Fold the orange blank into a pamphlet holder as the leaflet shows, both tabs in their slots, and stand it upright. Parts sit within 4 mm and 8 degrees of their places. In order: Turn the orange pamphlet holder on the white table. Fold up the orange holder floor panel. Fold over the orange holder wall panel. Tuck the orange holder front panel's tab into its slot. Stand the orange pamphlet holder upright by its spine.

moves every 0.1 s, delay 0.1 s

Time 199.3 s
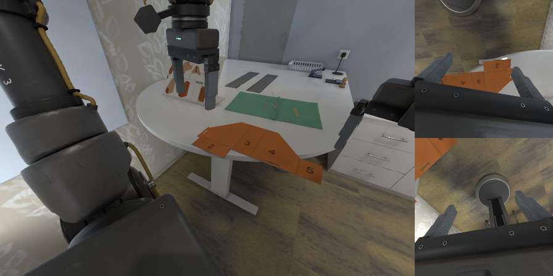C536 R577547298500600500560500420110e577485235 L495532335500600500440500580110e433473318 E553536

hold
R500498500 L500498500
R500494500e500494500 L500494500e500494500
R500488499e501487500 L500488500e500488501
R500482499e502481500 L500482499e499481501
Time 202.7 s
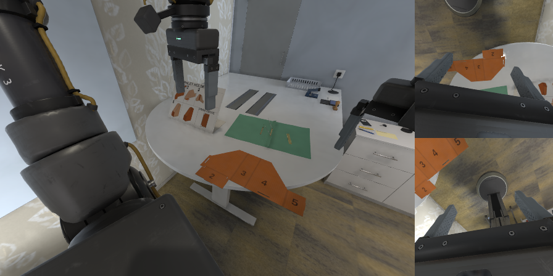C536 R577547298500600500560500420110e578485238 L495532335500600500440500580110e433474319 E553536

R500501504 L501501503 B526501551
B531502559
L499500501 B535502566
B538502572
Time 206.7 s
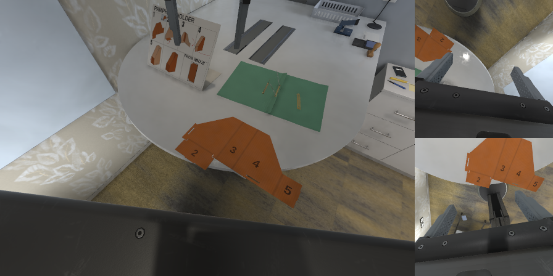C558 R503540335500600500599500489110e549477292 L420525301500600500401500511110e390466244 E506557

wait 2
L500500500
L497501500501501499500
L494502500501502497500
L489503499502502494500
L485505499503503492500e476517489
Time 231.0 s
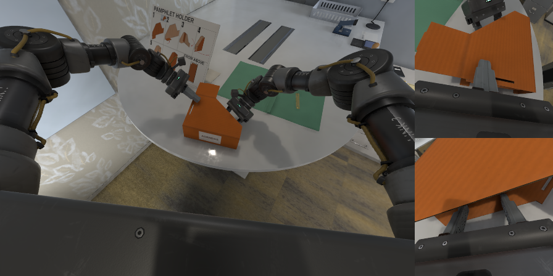C558 R520639357436569465451500587061e587554325 L494617374575562477471500404000e409549337 E506557

L500509503
L500507502
L500507502
hold
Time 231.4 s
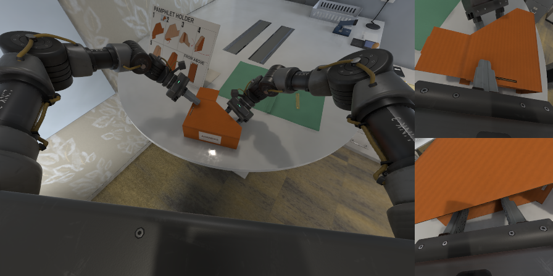C558 R520639357436569465451500587061e587554325 L494619374576562478472500404000e409550337 E506557

hold
hold
L501504506499500501512
L501504508499500501535
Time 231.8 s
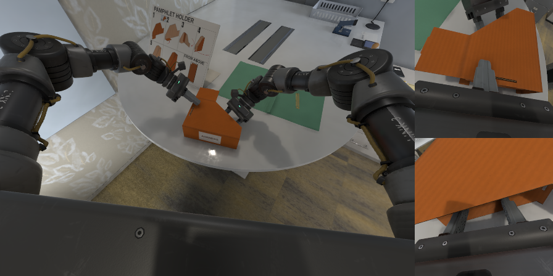C558 R520639357436569465451500587061e587554325 L494619374576561478472500404000e409550337 E506557

L501503511
L501502512500500500540
L500501513500500500540
L500500514500500500540
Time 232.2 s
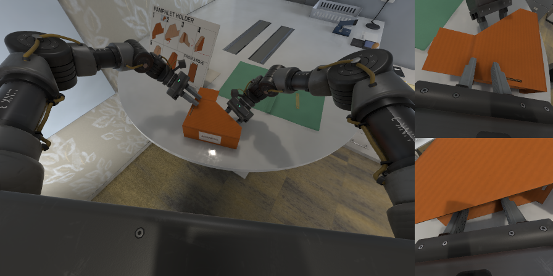C558 R520639357436569465451500587061e587554325 L494619378576561478472500404044e411550338 E506557

L501499514500500500537
L502499514499500500537
L502501512497498501500
L503503511494495502500
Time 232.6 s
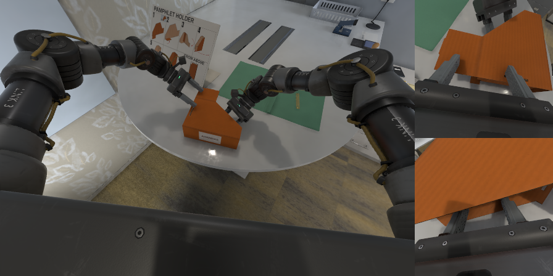C558 R520639357436569465451500587061e587554325 L495618382576561477472498404095e416550339 E506557

L504506508490492503500
L505508506487489504500
L507509504485488505500
L507510503484487505500
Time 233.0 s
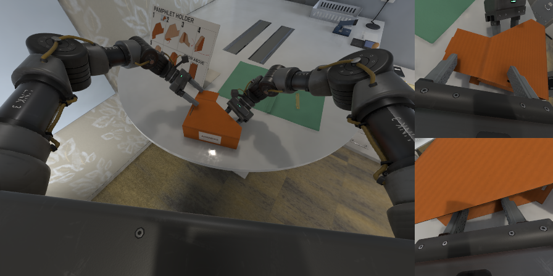C558 R520639357436569465451500587061e587554325 L496620383576562478486482403095e419553339 E506557

L506510503484487505500
L505510502485487505500
L506509502485488504500
L505510501484488504500
